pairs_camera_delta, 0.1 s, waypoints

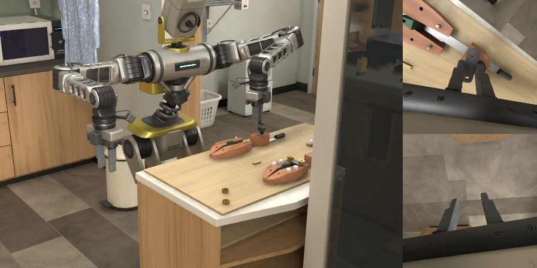R -279 93 1578, -1 94 33, 75 22 -62, 40. L 206 -49 1979, 0 94 33, 51 -28 81, 21. Base. Camera 712, 1 -94 -33

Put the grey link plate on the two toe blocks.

R: position x=+0 y=+0 z=+0 | L: position x=-54 y=+26 z=-41 rotation rx=-0.4 ry=+15.9 rz=+5.9 grip=-20 | base forward=+0 left=+0 turn_left=+0.0
